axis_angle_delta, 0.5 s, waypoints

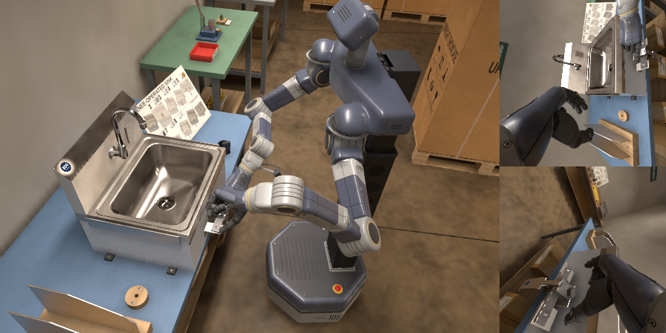R 444 178 902, 52 -11 -85, 25 97 3, 71, tips 15 -12 123, 15 105 124, 6 43 78, -10 40 66, -22 39 60. L 457 476 1173, 54 20 -82, -47 88 -10, 37, tips 15 -21 124, 24 -73 125, 6 -73 125, -10 -41 66, -22 -39 60. Base. Camera 410 1069 1927, -4 -72 -69, -100 3 2

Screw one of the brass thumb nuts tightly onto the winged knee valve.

right position: -0.1 -3.0 3.0; rotation: 0.74 -0.67 0.11 0.1; gripper: 4.6; thumb: 0.0 1.9 0.1; index: 0.0 -1.4 0.2; middle: 0.0 0.1 -0.3; ring: 0.0 0.0 0.0; little: 0.1 0.0 -0.1
left position: -0.1 0.0 0.1; gripper: 3.7; thumb: 0.0 0.1 0.0; index: 0.1 0.0 0.0; middle: 0.0 0.0 0.0; ring: 0.0 0.0 0.0; little: 0.0 0.0 0.0
base: 0.0 0.1 0.0
